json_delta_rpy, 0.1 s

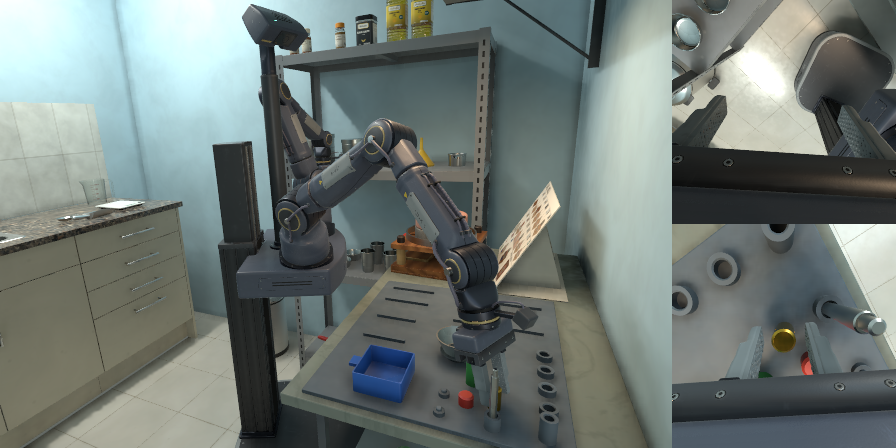R 424 -658 41, 16 -20 -97, -78 -63 0, 40. L 97 412 211, 0 0 -100, 30 -95 0, 110. Base. Camera 180 -1244 503, -2 97 -25, 100 1 -5

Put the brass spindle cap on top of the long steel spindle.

{"right": {"grip": 0.03}}
